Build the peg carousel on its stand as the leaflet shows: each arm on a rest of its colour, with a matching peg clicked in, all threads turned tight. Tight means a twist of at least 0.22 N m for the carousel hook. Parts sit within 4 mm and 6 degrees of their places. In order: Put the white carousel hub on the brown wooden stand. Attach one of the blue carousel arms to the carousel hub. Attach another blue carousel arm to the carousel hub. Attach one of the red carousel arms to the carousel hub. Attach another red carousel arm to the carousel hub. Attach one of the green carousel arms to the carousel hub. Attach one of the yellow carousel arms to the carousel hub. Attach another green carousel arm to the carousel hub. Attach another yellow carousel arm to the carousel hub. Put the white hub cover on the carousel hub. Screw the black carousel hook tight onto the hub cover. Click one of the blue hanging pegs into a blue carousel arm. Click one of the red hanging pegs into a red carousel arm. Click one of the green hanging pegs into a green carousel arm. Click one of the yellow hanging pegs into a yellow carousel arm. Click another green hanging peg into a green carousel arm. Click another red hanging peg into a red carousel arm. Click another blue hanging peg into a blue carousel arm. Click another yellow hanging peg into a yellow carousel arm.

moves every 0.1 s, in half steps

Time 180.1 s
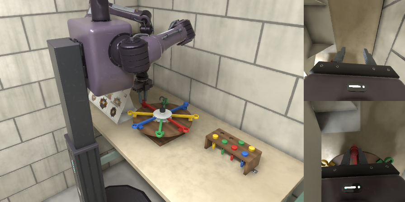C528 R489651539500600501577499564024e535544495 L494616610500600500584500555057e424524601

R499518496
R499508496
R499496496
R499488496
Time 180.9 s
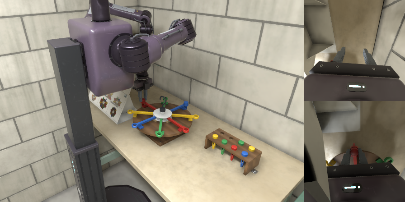C528 R489649539500600501577500564024e536543494 L494616610500600500583500555057e423524601

hold
R499502496
R499508496500500500516
R499506498
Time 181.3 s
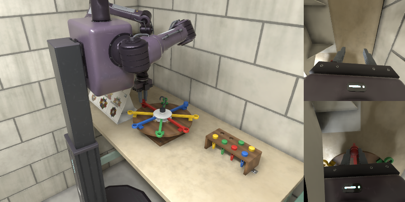C528 R489651539500600500577500564024e536543495 L494617610500600500583500555057e424524601

hold
R499498496500500500500
hold
hold
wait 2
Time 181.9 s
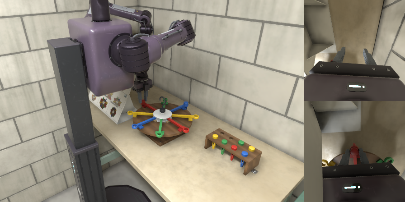C528 R489651539500600500577500564037e536544495 L494617610500600500583500555057e424524601

hold
R499496498
R499492498
R502474496
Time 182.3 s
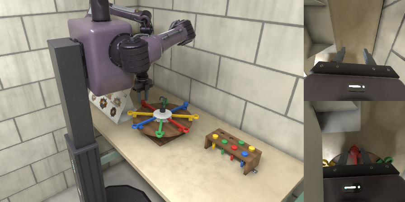C528 R489650539500600500577500564040e536543495 L494617610500600500583500555057e424524601

R510454493
R541450481
R574460466e545464449
R600476454e553470433
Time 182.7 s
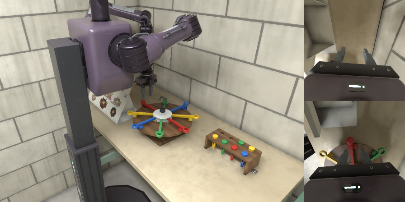C528 R498642535500600500577500564040e542537487 L494616610500600500583500555057e424524601

R612490451e557476421
R616500450
R615504451500502500500
R611508446
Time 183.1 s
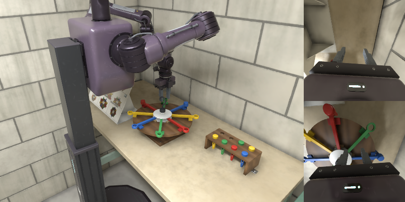C528 R523641525499600500577500564040e554533469 L494617610500600500583500555057e424524601

R611508442e527492427
R608506439
R608506434
R605508431499502498500e520516420
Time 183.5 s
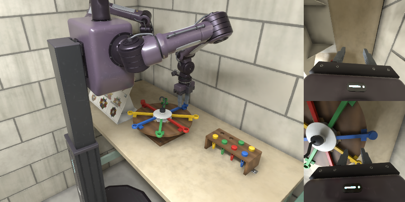C528 R547644512499600501577500563040e560532451 L494617610500600500583500555057e423524601

R602508426e518530414
R597508419500502500500e512534413
R595508416e506536415
R590508412e499528422
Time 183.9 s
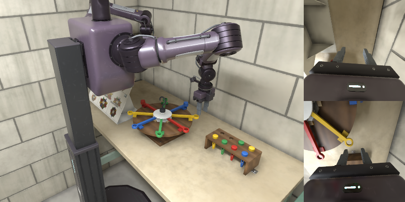C528 R569646495499600500578500562040e562538431 L494616610500600500583500555057e423524601

R585508409e494528429
R581508407
R580510405499502498500e489522442
R580510405e489526454
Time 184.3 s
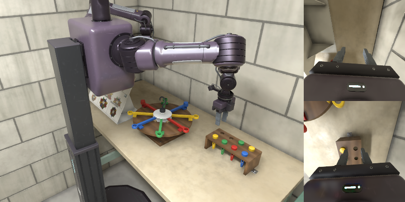C528 R588648475500600500578500562040e560543415 L494616610500600500583500555057e423524601

R577512404e490518465
R568516416e495510482
R556520434e499514496
R533530460e504528502
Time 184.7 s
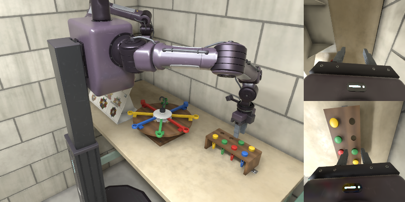C528 R604653457500600500579500562040e558547409 L494616610500600500583500555057e423524601

R512540482e505532511
R501536494e507520517
R498526501500502500460
R497512502
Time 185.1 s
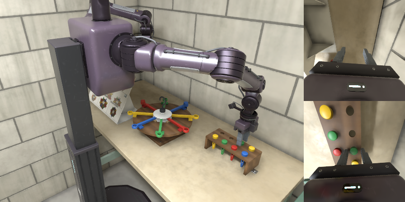C528 R605661455499600500579501561040e559552411 L494616610500600500583500555057e423524601

R497502500
hold
hold
hold
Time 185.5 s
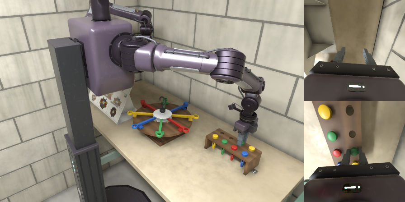C528 R605661455499600500579501561024e559552411 L494616610500600500583500555057e423524601

hold
hold
R498474501
R498448501
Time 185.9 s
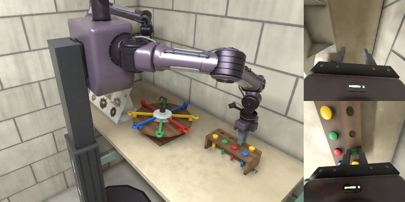C528 R605658455499600500579501561024e559551411 L495616610500600500583500555057e424524601

R500420500
R494404499
R486408508500502500500
R473424524500506500500
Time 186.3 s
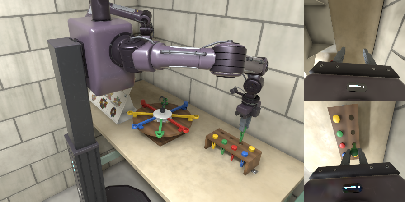C528 R604640456500600501580499560024e556545405 L494616610500600500583500555057e423524601

R451444552500512500500e502478510
R432462574498518501500e509482523
R422474587498520501500e515488538
R417482590500520500500e516482547
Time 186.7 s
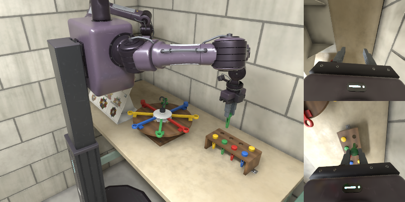C528 R589633473500600500587500549024e557541408 L494617610500600500583500555057e424524601

R417488590500522500500e517480556
R416490589501522502500e518488568
R416492589501522502500e516482575
R418492589501522502500e513480584
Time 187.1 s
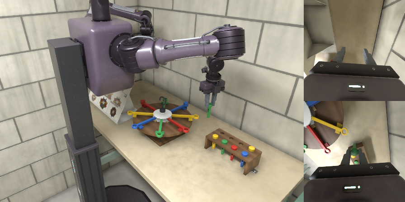C528 R571631493500600500594500534024e561537422 L494616610500600500583500555057e423524601

R418492589501522502500e509488586
R418492589500522500500e506496591
R418492589500522500500e495482601
R417492587501522502500e488484601
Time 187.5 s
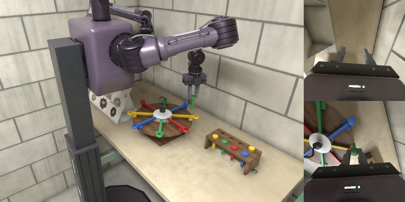C528 R554630513500600500598500518024e561534442 L494617610500600500583500555057e423524601

R419490586503522500500e482498600
R419492586502522499500e474492602
R419494586500522500500e464492606
R419494586501520502500e460504599
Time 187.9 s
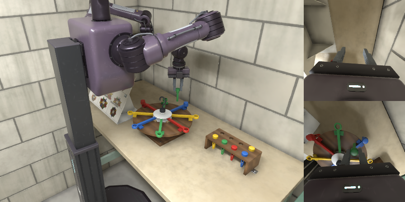C528 R536629533500600500600500501024e556532464 L494616610500600500583500555057e423524601

R423498581501520502500
R433502572502518499500
R451508552502514499500
R469514532503508500500
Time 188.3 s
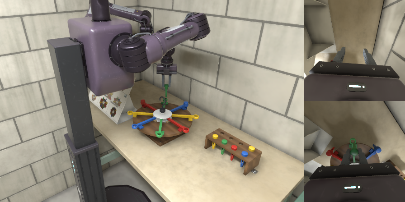C528 R523631548500600500599500489024e547535481 L494617610500600500583500555057e423524601

R486512512501504502500
R497508500
hold
R499500496
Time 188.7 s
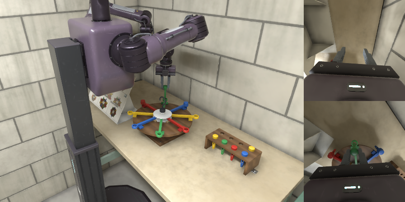C528 R522633549500600500599500488024e546537483 L494616610500600500584500555057e424524601

R498498497
hold
hold
hold
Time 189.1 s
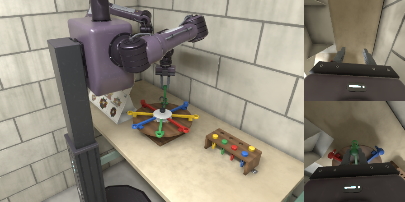C528 R522633549500600500599500488024e546538483 L494617610500600500583500555057e423524601

R501506494502500499500
R501518494
R501530494
R499540496500502500500e495520511
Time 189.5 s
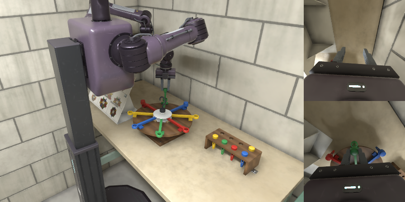C528 R522638548500600500599500488024e546540483 L494616610500600500583500555057e423524601

R498552497
R499558498
R500548497
R499534496
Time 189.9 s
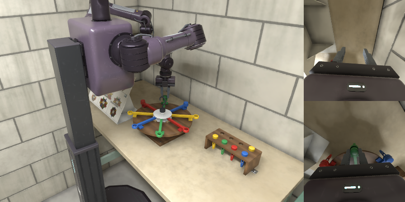C528 R522650548500600500599500487024e545546486 L494617610500600500583500555057e423524601

R499526496
R498522497
R500520497
R500518497
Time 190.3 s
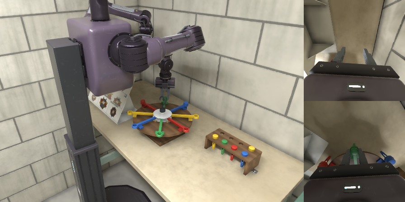C528 R522651548500600501599500487024e545548486 L494616609500600500583500555057e424524601

R500508497
R500496497
R500488497
R502482499
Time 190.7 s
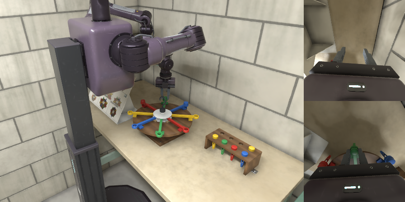C528 R522651548500600500599500487024e545548486 L494617610500600500583500555057e424524601

R500482500
hold
hold
hold
R498500501
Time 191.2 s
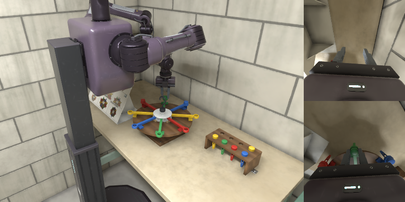C528 R522650548500600500599500487024e545547486 L494616610500600500583500555057e423524601

R498506501502500499516
R500504500
hold
hold
hold
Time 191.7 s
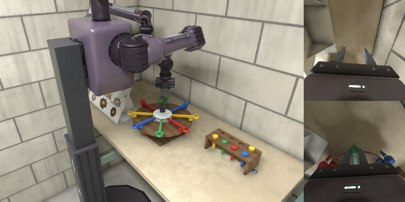C528 R522651548500600500599500487024e545548486 L494617610500600500583500555057e424524601

hold
hold
hold
R499494496
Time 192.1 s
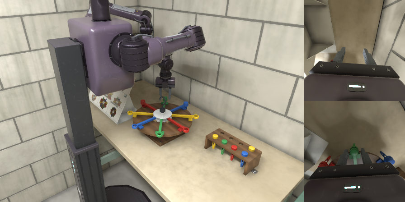C528 R522651549501600500599499487040e545548486 L494617610500600500583500555057e424524601

R499480496e498484501
R504464492
R519462479
R538468461
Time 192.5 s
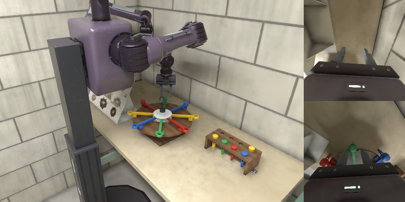C528 R524646547501600500599499487040e547544483 L494617610500600500583500555057e424524601

R561472440
R574476428
R578480423e538476422
R578484423e530478425
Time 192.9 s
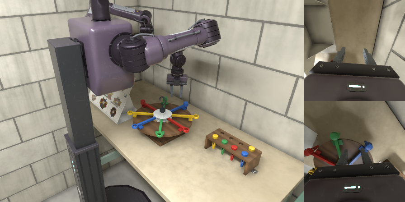C528 R539641533501600501599500487040e556539467 L494617610500600500583500555057e424524601

R573488429e523486432
R564494438e517492441
R545502453
R530508469
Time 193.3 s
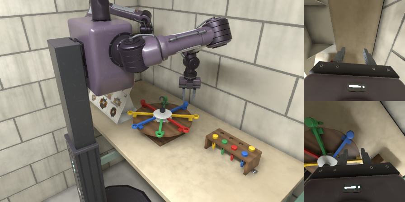C528 R553640520500600501599500487040e560536454 L494616610500600500583500555057e423524601

R515506482
hold
hold
hold
